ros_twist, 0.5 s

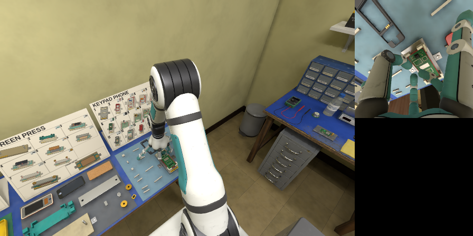R 515 -123 56, 0 1 -100, -100 -6 0, 21, tips 0 -19 133, 110 -36 132, 11 15 132, -11 15 133, -113 -37 129. Base. Camera 9 136 850, 58 -43 -69, -60 -80 0

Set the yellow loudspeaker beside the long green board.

twist: {linear: {x: -0.106, y: 0.213, z: -0.007}, angular: {x: 0.06, y: -0.03, z: 0.42}}
gripper: {position: 0.023}
thumb: {thumb_x: 0.000, thumb_y: 0.000, thumb_z: 0.000}
index: {index_x: 0.000, index_y: 0.000, index_z: 0.000}
middle: {middle_x: 0.000, middle_y: 0.000, middle_z: 0.000}
ring: {ring_x: 0.000, ring_y: 0.000, ring_z: 0.000}
little: {little_x: 0.000, little_y: 0.000, little_z: 0.000}
cmd_vel: {linear: {x: 0.000, y: 0.000}, angular: {z: 0.000}}
